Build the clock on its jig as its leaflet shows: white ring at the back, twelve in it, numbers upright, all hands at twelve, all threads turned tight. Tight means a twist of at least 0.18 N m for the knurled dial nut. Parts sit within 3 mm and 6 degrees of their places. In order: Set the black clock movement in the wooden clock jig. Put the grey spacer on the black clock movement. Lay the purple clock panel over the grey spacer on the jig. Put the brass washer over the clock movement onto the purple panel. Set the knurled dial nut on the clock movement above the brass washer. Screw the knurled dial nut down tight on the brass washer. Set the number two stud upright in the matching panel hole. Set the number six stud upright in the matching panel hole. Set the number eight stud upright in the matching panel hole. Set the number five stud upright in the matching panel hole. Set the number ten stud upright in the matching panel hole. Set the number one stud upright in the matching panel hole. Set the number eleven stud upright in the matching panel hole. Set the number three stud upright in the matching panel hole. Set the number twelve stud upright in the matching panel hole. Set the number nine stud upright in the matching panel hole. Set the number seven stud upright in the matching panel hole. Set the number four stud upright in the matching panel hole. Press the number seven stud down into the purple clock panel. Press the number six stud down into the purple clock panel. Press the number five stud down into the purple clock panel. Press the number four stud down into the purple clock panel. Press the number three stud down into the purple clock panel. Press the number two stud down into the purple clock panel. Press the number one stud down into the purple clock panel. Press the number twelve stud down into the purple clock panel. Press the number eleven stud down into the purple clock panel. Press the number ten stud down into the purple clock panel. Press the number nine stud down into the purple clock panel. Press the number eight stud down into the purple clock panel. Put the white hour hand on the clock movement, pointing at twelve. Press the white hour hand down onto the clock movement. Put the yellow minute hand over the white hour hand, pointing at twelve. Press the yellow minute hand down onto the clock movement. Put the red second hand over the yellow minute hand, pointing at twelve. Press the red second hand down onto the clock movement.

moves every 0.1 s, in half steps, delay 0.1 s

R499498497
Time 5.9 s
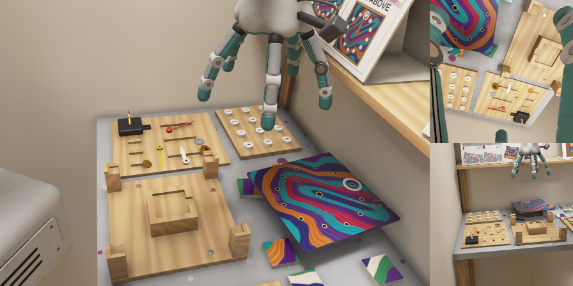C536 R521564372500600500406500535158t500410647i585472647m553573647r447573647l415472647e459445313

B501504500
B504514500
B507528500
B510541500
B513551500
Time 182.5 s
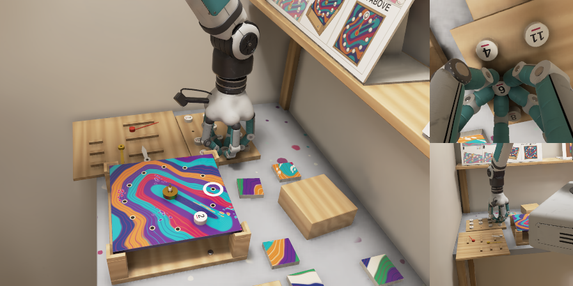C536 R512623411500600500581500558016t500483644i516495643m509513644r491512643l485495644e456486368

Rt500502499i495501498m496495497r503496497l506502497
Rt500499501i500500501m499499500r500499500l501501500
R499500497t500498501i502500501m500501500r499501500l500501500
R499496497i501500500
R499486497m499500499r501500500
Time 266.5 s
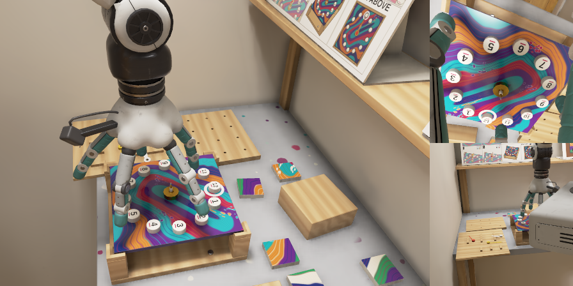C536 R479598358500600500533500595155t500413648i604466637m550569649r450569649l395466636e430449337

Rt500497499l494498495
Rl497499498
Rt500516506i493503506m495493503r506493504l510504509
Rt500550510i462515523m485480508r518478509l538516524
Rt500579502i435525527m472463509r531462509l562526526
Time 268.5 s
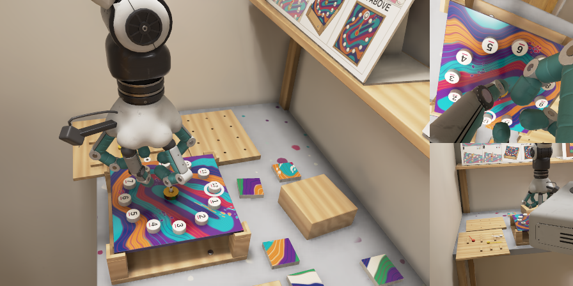C536 R478599358500600500533500595020t500500647i526492609m516522608r484522609l474492609e430449337

R455510543
R456512541
R469522528
R486534511
R496534503
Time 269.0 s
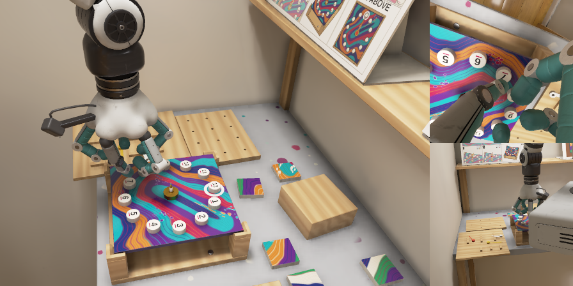C536 R469603368500600500533500595020t500500647i526492609m516522608r484522608l474491609e429449343

R500528500
R500518500
R500518500
R501518503t500496503
R503514504t500494504
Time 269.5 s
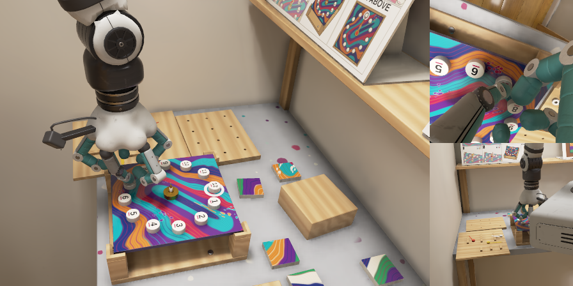C536 R468607367500600500533500595024t500505643i526492609m516522608r484522608l474491609e433452345

R503500504
R503486499t500493504
R501482478t500493503
R499484455t500496502
R499494451t500499500
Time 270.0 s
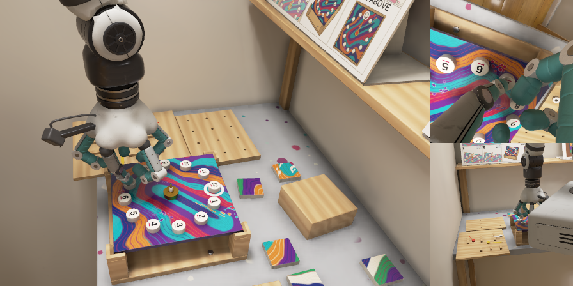C536 R469605365500600500533500595021t500499647i526492609m516522608r484522608l474491609e431451344

R499504460t500502499
R499516478
R499522493
R498520499
R500520500t500497502
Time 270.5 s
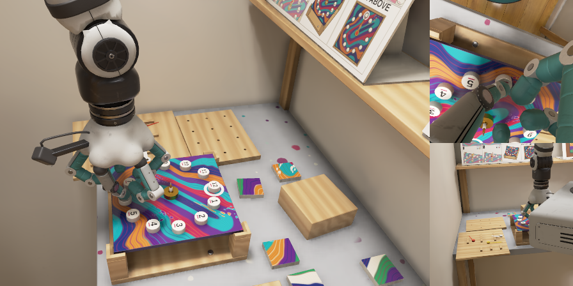C536 R468607358500600500533500595022t500503645i526492609m516522608r484522608l474491609e433451340

R501518503t500495503
R502514505t500493504
R504500506t500492505
R504486502t500491505
R512482484t500491505
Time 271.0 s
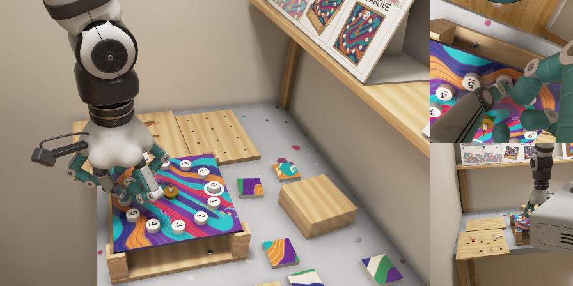C536 R469607358500600500532500595021t500502645i526492609m516522608r484522608l474491609e433451340

R520486463t500497502
R522496457t500502499
R519504465t500504498
R511514481t500503498
R503520493
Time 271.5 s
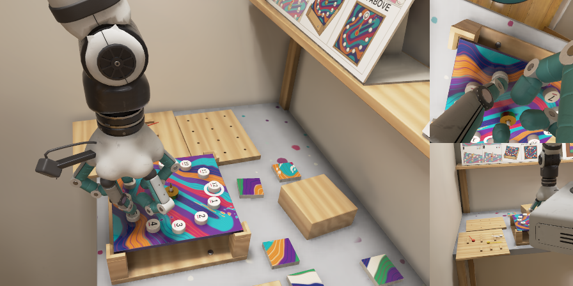C536 R473606350500600500533500595021t500499647i526492609m516522608r484522608l474491609e433450336

R500520500
R501520503
Rt500497502
hold
R503502508t500495503
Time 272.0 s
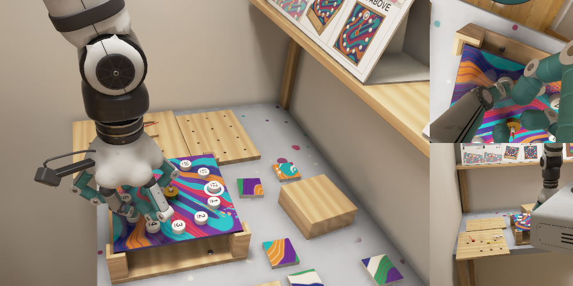C536 R473607348500600500533500595023t500504644i526492609m516522608r484522608l474491609e436451336

R506488505t500494504
R521484492t500494503
R536486479t500498501
R540494477t500501499
R534504480t500502499
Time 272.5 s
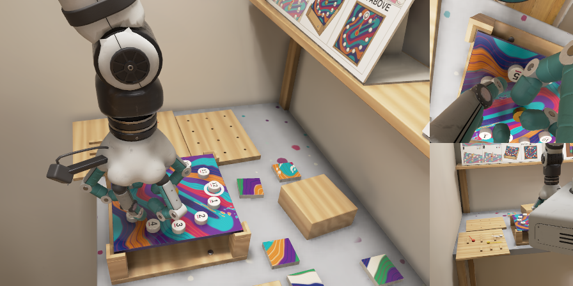C536 R479605347500600500533500595022t500497648i526492609m516522608r484522608l474491609e435451334

R517516488t500502499
R504522495
R498518499
R501520503
Rt500497502
